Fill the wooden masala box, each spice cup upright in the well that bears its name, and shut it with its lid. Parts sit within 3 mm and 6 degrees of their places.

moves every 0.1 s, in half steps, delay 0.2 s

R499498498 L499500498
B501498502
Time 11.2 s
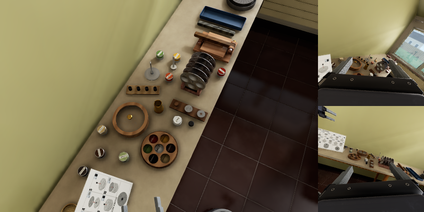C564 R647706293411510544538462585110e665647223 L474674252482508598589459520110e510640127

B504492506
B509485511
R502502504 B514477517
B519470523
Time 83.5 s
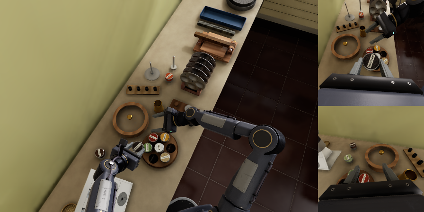C564 R476745343416554508509500600068e578673298 L464726307532576556587500451049e452632212

L529576491502504499500e472526554
L519576492e455534556
L511574494500502500500e446540556
L508572494e468542555
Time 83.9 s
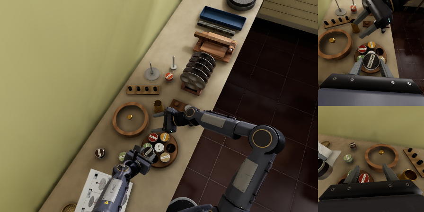C564 R476745343416554508509500600068e578673298 L473742306534576556585500448049e449636221

L506566494500502500500e505536552
L503556496
L501536502
L503518505
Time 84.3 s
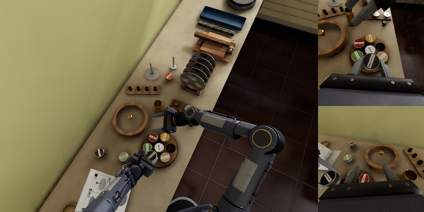C564 R476746343416554508509500600068e578673298 L474758305535576555585499447049e444644233

L503508505
L503504501
L502500499
hold
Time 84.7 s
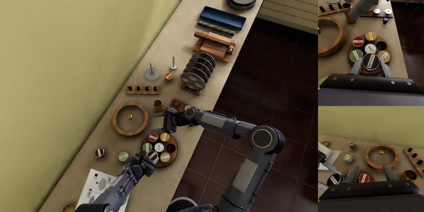C564 R476745343416554508509500600068e578673298 L475762306535576555585500447049e448648238

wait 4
L498498496
hold
hold
hold
L496516497
L495532496
L495536496
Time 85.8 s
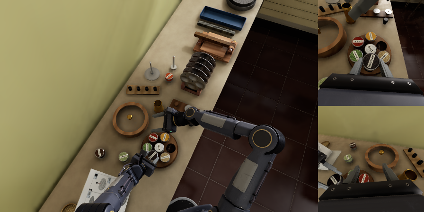C564 R476746343416554508509500600068e578673298 L475762306535576555585500447049e449648238

L498528496
L498524496
L501520497
L499518498
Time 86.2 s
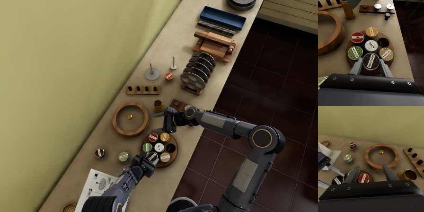C564 R476746343416554508509500600068e578673298 L474769306535576555585500447049e452652243

L498518496
L498510496
hold
hold
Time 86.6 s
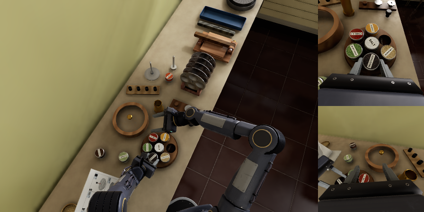C564 R476746343416554508509500600068e578673298 L474774306535576555585500447049e455656246

L499498498500500500500
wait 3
L499498498500500500510
L499498498500500500505
hold
hold
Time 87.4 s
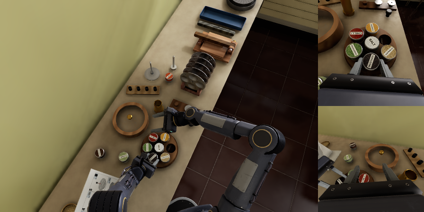C564 R476745343416554508509500600068e578673298 L474774306535576555585499447049e454656246

hold
hold
R493500495 L499494494
R477504487502498499500 L495478487
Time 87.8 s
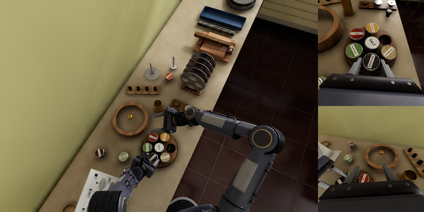C564 R476745343416554508509500600068e578673298 L474774306535576555585500447054e454656246

R457510480501494497500 L491454482
R436516469501492497500 L487426484502498499500
R419522464501490497500 L478410484505498497503
R410524460500488496500 L460406481507498496500
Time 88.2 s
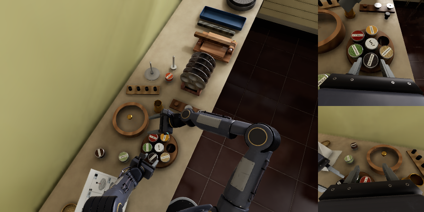C564 R469747341417555506507500600068e575674300 L473767304535576555585500447054e452652242

R409524460500488496500 L442412477507496496505
R407526457501488497500 L433414472509496495500
R407526457501488497497 L429418470509496495500
R405526458500488496497 L427420469509496495500
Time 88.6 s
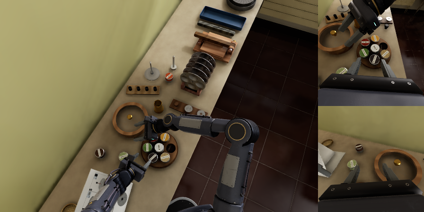C564 R450753333418557498498500600068e561676307 L463748300535572560586500449059e439640226

R406526460500488496500 L425424470509498495504
R407526457501488497500e409526508 L422426469508498494500
R410526460501490497500e413528503 L424430468508496494500
R413524460501490497500e412526497 L421428467509496495500
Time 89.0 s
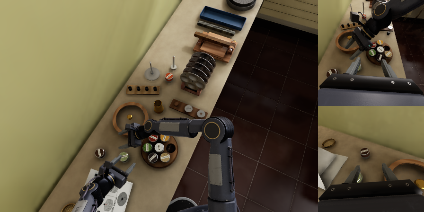C564 R429759324420559490488501599065e541680310 L447731294536566565587500451063e431633206

R426520467503490496500e423522491 L424428468510496497505
R445516473501492497500e441520491 L425428470510496497500
R461510482e460514492 L425430470509496495500
R479510491500498500500 L430434471507498496500
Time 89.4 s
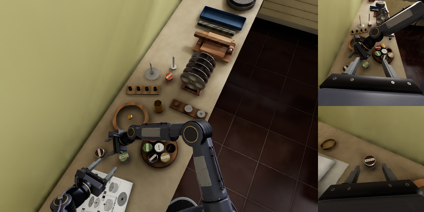C564 R412764316423561485481500598065e523686310 L430715287536560571589500454068e429631189

R491510496 L439442476507498496500
L458458484505498497500
L474472489504498498503
hold
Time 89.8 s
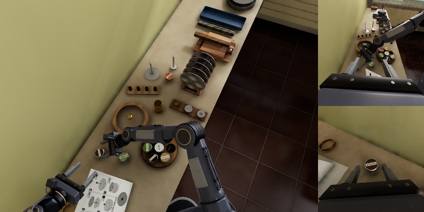C564 R407767315423562483479501598065e517688309 L415702282537555575590500456068e428631179

L499496498
hold
hold
hold
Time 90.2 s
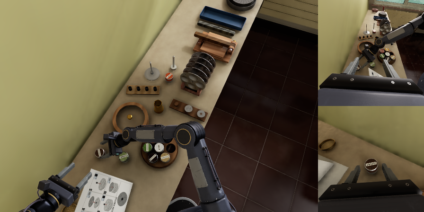C564 R407767315423562483479500598065e517688309 L413700281536555575590500457071e428631178

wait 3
L504498500
L506500499
hold
hold
L502498499
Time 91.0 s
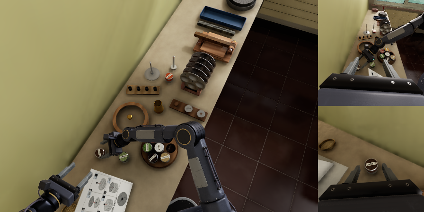C564 R407767315423562483479500598065e517688309 L413700281537555575590500457071e428631178

R499500498
R489514497
R474532494 L502498499
R471538493
R476534493
R486520496
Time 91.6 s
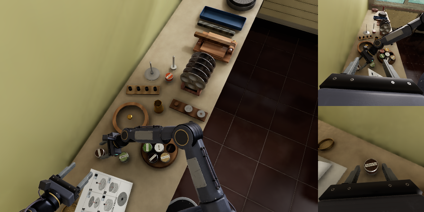C564 R405770314423562483479501598065e514692309 L413700281536555575590500457071e428631178

R496508497
hold
R502498499501500502477
R502498499
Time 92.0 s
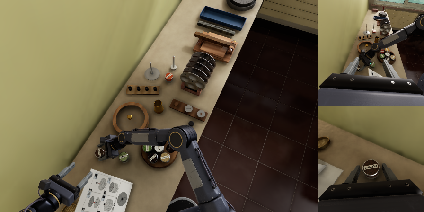C564 R401775313423562483479500598065e510696308 L413700281537555575590500457071e428631178

hold
hold
hold
hold
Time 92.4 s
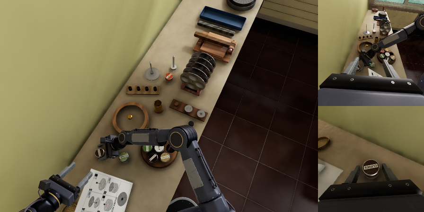C564 R401775313423561483479500598054e510697309 L413700281537555575590500457071e428631178

hold
hold
R504478500500502500490
R509454500
R525432500502502499500
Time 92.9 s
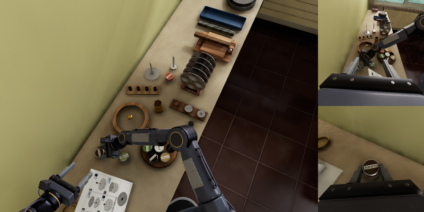C564 R401775313423561483479500598049e510697309 L413700281537555575590500457071e428631178

R546422501500504500500
R570428503500504500500
R589442505500504500500
R600456505500506500500
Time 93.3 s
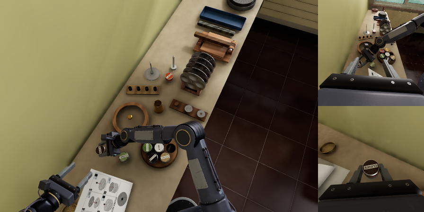C564 R408761314422561486482500598048e516684308 L413700281537554575590500457071e428631178

R605468505498506501500
R609482505498504501500
R612488506500504500500
R612494506500506500500
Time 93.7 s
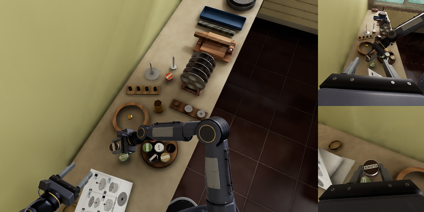C564 R432752315422561490487500599048e541672306 L413700281537554575590500457071e428631178

R609498505500506500500e601498485
R610500507500504500500
R608500506498504501500
R605502505498504501500
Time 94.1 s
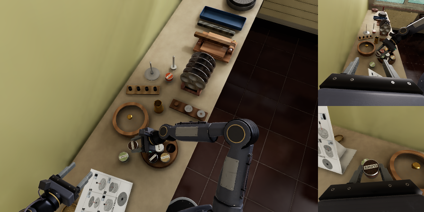C564 R453752317422562493491500600048e558670304 L413700281537554575590500457071e428631178

R602502504500504500500
R598506504500506500500
R593508505500506500500
R591514506501504502500
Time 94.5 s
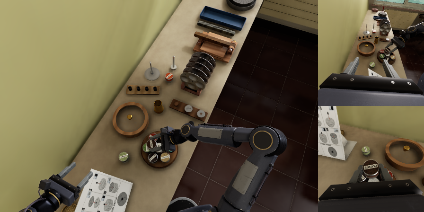C564 R476752318421561496494500600048e577669296 L414700281537555575590500457071e428631178

R583518503501504502500
R564528502500504500500
R544532501
R518528500
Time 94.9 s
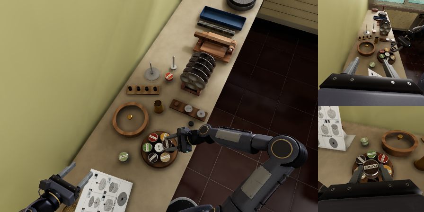C564 R494756319421561499498500600048e590670288 L414700281537555575590500457071e428631178

R499518498
R492510498
R493504499
R497500499500502500500
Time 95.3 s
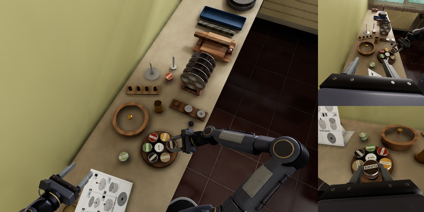C564 R497762319421561499498500600048e593674288 L414700281536555575590500457071e428631178

hold
hold
hold
R501516497e508522507
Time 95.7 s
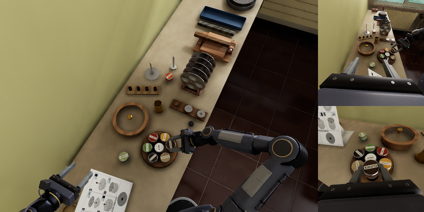C564 R497762319421561499499500600048e593674288 L414700281536555575590500457071e428631178

R501532497
R502534499
R500528500
R499524498
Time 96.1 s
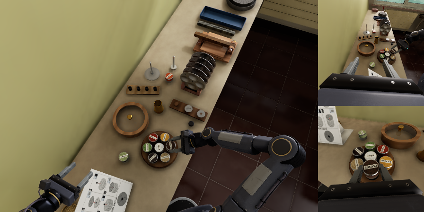C564 R497767319421561499499500600048e595678290 L414700281536555575590500457071e428631178

R501520497
R501520497
R501518497
R499510498
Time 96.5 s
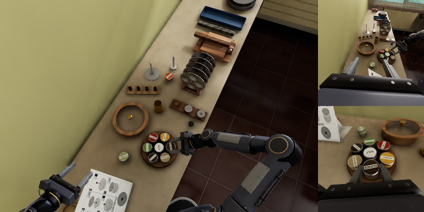C564 R497772319421561499499500600048e595683292 L414700281536555575590500457071e428631178

hold
hold
R499498498
hold
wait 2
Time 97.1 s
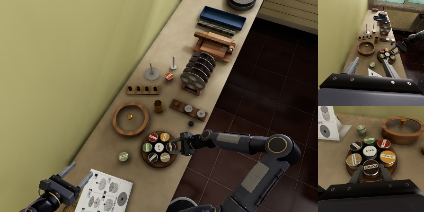C564 R497774319421561499499500600048e595685293 L414700281536555575590500457071e428631178

R501498497500500500510
R501498497500500500505
hold
hold
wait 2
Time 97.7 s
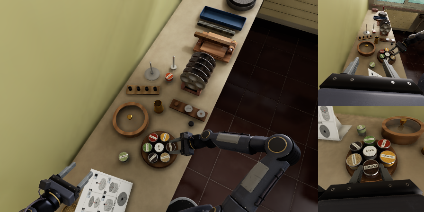C564 R497774319421561499499500600054e595685293 L414700281536555575590500457071e428631178

hold
R506488499
R513470500
R507450505500502500500
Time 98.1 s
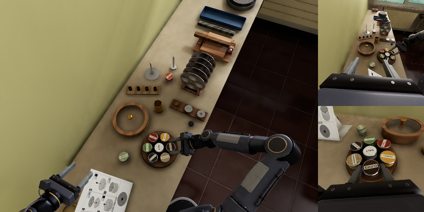C564 R497773319421561499499500600053e595685293 L414700281536555575590500457071e428631178

R490434515501506502500
R461444532501510502500
R431466553501512502497
R414482564501514502500
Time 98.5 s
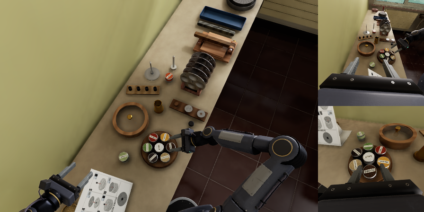C564 R497762322421561502502500600053e594677289 L414700281536555575590500457071e428631178

R412490565501516502500
R410492564501516502500
R411496563501516502500
R412498565502516504500
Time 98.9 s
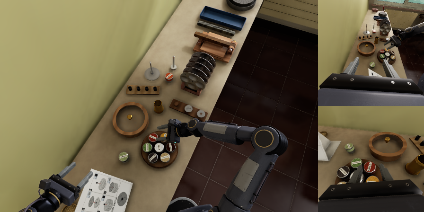C564 R479759336420560510512500599050e582676298 L414700281536555575590500457071e428631178

R412498565502516504500
R416498563501514502500
R420498559501514502500
R433498549501512502500
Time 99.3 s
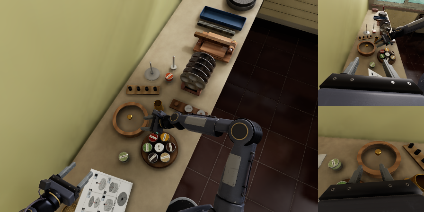C564 R459758350421558519523500597050e564679307 L414700281536555575590500457071e428631178

R454498536501508502500
R471502522
R485508510502504499500
R494508501
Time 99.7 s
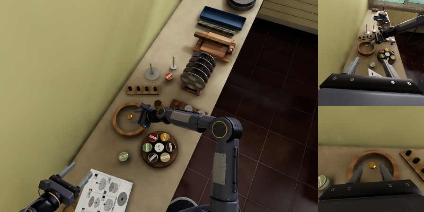C564 R446759361422557525530500595050e547682311 L413700281536555575590500457071e428631178

hold
hold
R487520505
R471540509
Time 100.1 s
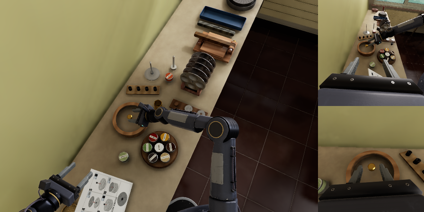C564 R445760361422557526531500595050e546683311 L414700281536555575590500457071e428631178

R468546508
R477534508
R488518502
hold
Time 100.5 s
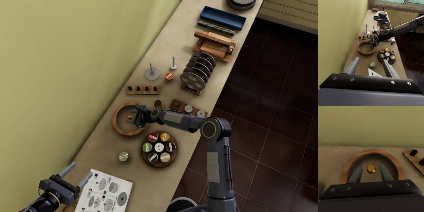C564 R439768363422557526531500595050e541689313 L413700281536555575590500457071e428631178

hold
R502498499500500500467
hold
hold
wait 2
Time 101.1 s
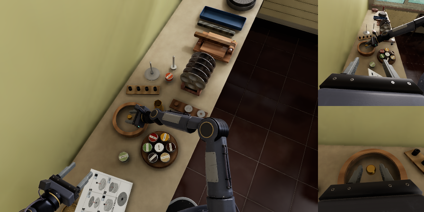C564 R438769363422557526531500595050e539692314 L413700281536555575590500457071e428631178

hold
hold
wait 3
R503478496
R506454494500498500500e510470493
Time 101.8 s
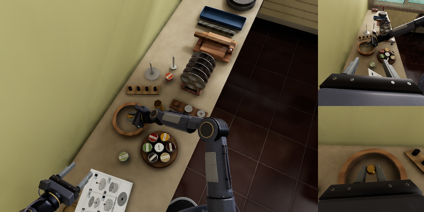C564 R438769363422557526531500595027e539692314 L413700281536555575590500457071e428631178

R513428486e517446484
R525416475e526430477
R543416457501498502500e545422469
R557430442500496500500e563432466
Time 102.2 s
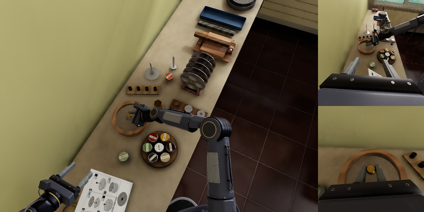C564 R439761362422558525530500595027e542685312 L413700281536555575590500457071e428631178

R568454432500496500500e575450467
R573470425
R577484420500496500500
R577494420
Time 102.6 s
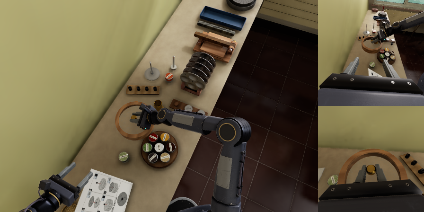C564 R451747351422557524529499596027e554670305 L414700281537555575590500457071e428631178

R575502424498496501500
R571506428
R567514430501496502500
R561520436
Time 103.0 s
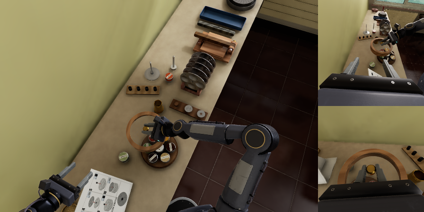C564 R467745334421558522527500596027e573666297 L414700281537555575590500457071e428631178

R546530450500498500500
R529534469500498500500
R510530485
R497520495
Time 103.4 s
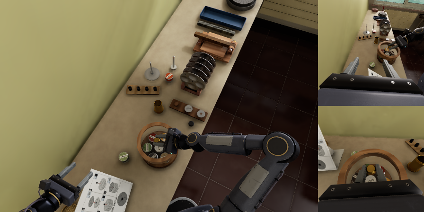C564 R479749321421557521526499597027e588671291 L414700281537555575590500457071e428631178

R493510499
R496504500
R497500499
hold
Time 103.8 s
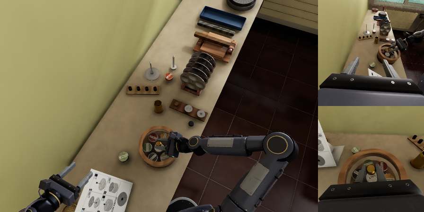C564 R480755320421557521525499597027e589677293 L414700281536555575590500457071e428631178

hold
hold
R502518499
R502538499
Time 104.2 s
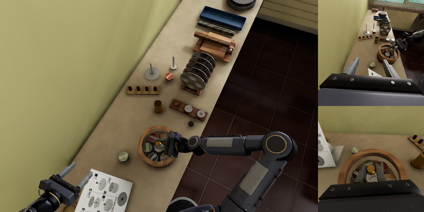C564 R480755320421557521525499597027e589677294 L414700281536555575590500457071e428631178

R502540499
R501534497
R501526497
R501522497
